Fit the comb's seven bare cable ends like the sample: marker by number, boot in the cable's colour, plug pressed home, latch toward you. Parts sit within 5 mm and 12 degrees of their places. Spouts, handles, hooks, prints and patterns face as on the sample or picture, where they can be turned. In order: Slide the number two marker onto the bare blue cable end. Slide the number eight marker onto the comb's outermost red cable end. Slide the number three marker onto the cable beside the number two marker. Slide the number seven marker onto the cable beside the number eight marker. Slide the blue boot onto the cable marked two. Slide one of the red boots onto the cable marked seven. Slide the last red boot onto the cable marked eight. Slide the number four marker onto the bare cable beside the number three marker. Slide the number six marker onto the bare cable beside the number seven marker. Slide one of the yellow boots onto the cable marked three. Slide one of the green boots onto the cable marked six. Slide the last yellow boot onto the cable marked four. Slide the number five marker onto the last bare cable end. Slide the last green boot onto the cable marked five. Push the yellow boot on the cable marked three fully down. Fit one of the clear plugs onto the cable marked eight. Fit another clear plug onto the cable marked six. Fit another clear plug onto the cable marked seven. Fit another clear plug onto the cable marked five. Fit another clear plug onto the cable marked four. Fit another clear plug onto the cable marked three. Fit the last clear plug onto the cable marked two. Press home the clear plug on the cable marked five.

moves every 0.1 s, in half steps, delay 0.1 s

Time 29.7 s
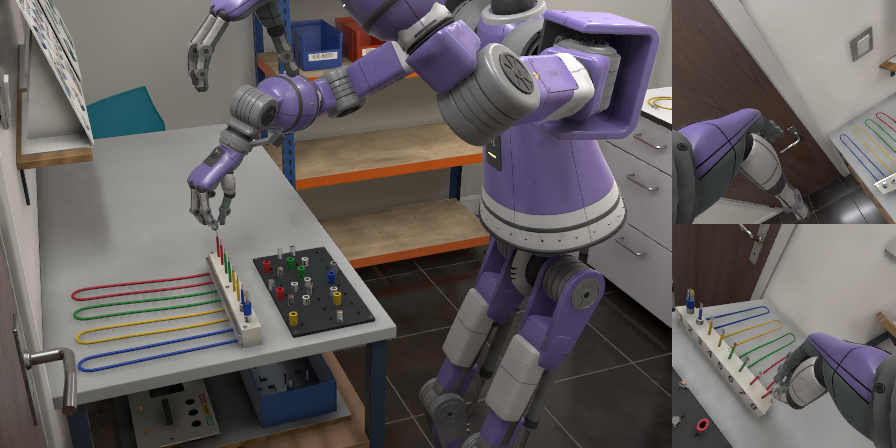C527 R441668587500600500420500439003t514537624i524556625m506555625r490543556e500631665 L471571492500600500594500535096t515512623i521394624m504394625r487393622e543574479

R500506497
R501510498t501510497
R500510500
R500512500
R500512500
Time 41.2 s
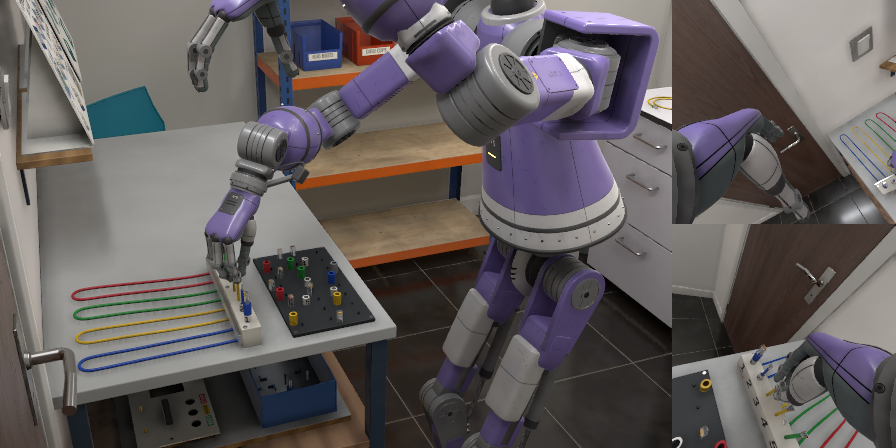C527 R455673547500600500445500417005t515536625i524557626m507556627r490540566e495637636 L471571492500600500594500535096t515512623i521394624m504394625r487393622e543574479

R500502500m499495497r500500497
Ri499496498
Rr500500497
Ri499495499m500497499r500500497
hold
R500502500r500500497
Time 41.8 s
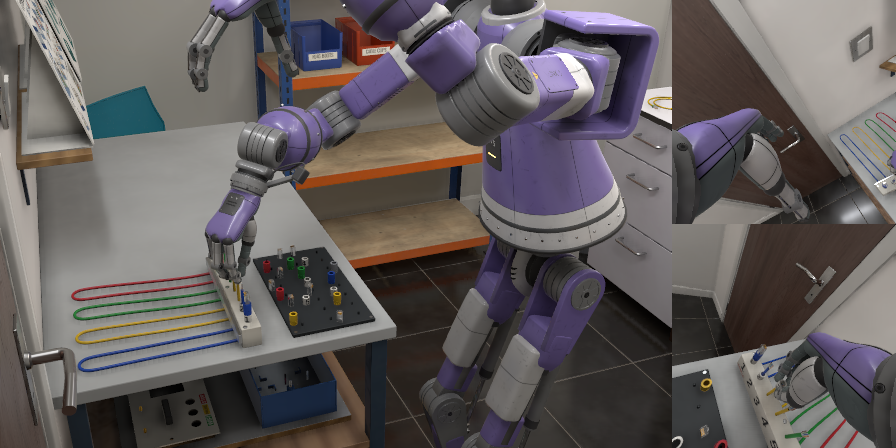C527 R455673547500600500444500417004t515538624i524558625m506555625r490540562e495637636 L471571492500600500594500535096t515512623i521394624m504394625r487393622e543574479

R500514500500508500500
R500530500500518500500
R502544501502522501500t501508498r500501498
R502548501502520501500t501510497i499495498r500501498
R500540500500512500500t501511497m500496499
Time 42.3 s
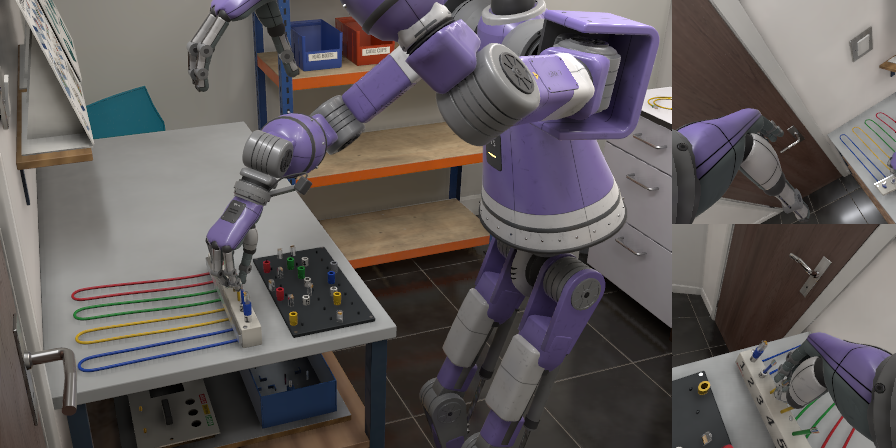C527 R455677547500600500438500422003t515538624i524557626m506555625r490541559e498640635 L471571492500600500594500535096t515512623i521394624m504394625r487393622e543574479

R500530500i499494497m500496498r500501499
R500518500r500501499
hold
Rt502511496r500501499
hold
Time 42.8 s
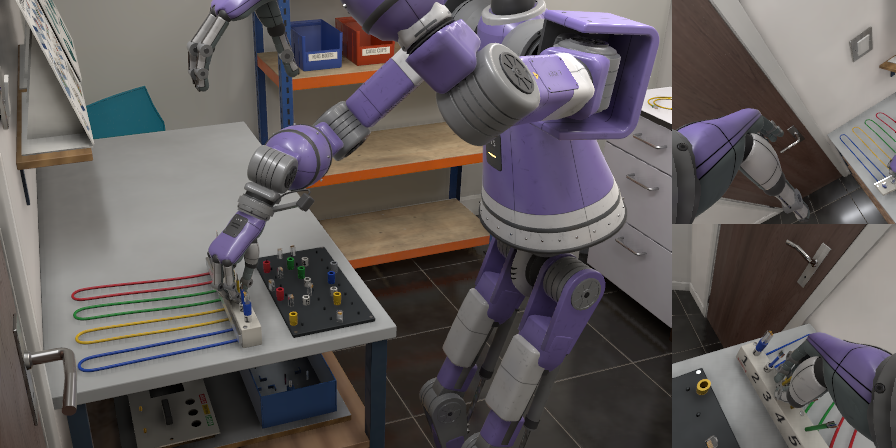C527 R455684547500600500432499427003t514538624i524556625m506555625r490542556e500642634 L471571492500600500594500535096t515512623i521394624m504394625r487393622e543574479

Rt502508497i499496499m500497499
R500504500t500503500i500499500m500499500
R500502500t500499500i500501500m500501500r500499501
R500500500i500501500m500501500
R502496501t500498500i500502500m500502500
R500482500500502500500t500498500i500502500m500503500
